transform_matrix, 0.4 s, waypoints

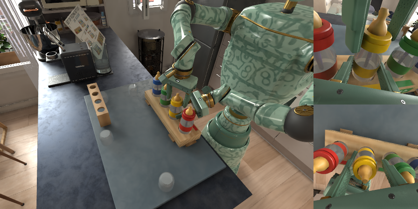R 522 4 143, 1 0 -100, 42 -91 0, 68. L 517 8 78, 90 -27 -34, -29 -96 0, 50. Base. Camera 824 386 572, -35 -63 -69, -89 45 3
right matrix: 0.906 0.422 0.009 0.522 0.422 -0.907 0.002 0.004 0.009 0.002 -1.000 0.143; gripper: 0.068
left matrix: 0.323 -0.290 0.901 0.517 -0.098 -0.957 -0.272 0.008 0.941 0.000 -0.338 0.078; gripper: 0.050
base: 0.000 0.000 0.000

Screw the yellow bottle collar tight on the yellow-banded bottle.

right matrix: 0.909 0.416 0.009 0.523 0.416 -0.909 0.002 0.006 0.009 0.002 -1.000 0.144; gripper: 0.036
left matrix: 0.325 -0.290 0.900 0.517 -0.099 -0.957 -0.273 0.008 0.941 0.000 -0.339 0.078; gripper: 0.039
